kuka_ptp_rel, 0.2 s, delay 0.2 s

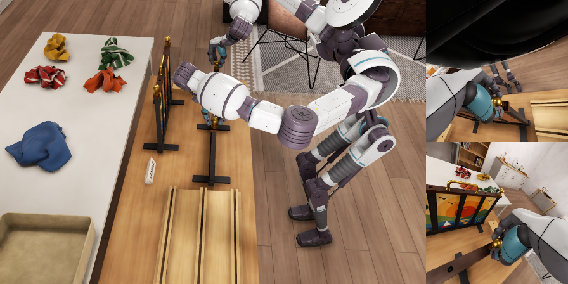R joints 145 47 -112 126 77 -103 131, 623 -219 392, 0 1 -100, 53 -85 -1, 18, tips 22 39 152, 34 78 154, 9 77 154. L joints 124 41 -91 83 128 -111 -113, 690 215 393, 1 0 -100, 95 30 1, 20, tips 21 -38 153, 35 -78 154, 8 -77 154. Torso joints 439. Base. Camera 884 1494 1453, -11 -73 -67, -99 11 4

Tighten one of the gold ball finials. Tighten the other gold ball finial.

R: PTP_REL {A1 0.85, A2 5.67, A3 -0.43, A4 2.94, A5 -5.74, A6 10.28, A7 -19.01}
R: GRIP(22.6)
R: SET_thumb({thumb_x 0.3, thumb_y -2.6, thumb_z 0.2})
R: SET_index({index_x 0.2, index_y 2.9, index_z 0.2})
R: SET_middle({middle_x 0.0, middle_y 2.6, middle_z 0.3})
L: PTP_REL {A1 -0.08, A2 4.31, A3 0.41, A4 2.90, A5 1.56, A6 10.26, A7 14.81}
L: GRIP(23.9)
L: SET_thumb({thumb_x 0.0, thumb_y 2.7, thumb_z 0.2})
L: SET_index({index_x -0.1, index_y -2.5, index_z 0.2})
L: SET_middle({middle_x 0.0, middle_y -2.7, middle_z 0.3})
